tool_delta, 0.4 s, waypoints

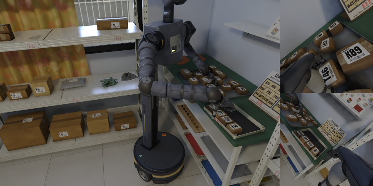R 419 644 815, 11 99 8, 82 -14 55, 96, tips 15 -12 123, 21 106 124, 4 106 125, -13 107 122, -28 104 102. L 647 896 1543, 0 100 -1, -95 0 -32, 71, tips 15 -2 125, 21 -88 126, 4 -89 125, -12 -88 122, -28 -84 109. Base. Camera 940, -2 52 85, 100 4 0

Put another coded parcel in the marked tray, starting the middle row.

R500500500500500500500t500500500i500500500r500500500l500500500 L500499483500500501483t500486501i500508500m500504500r500502500l500499500
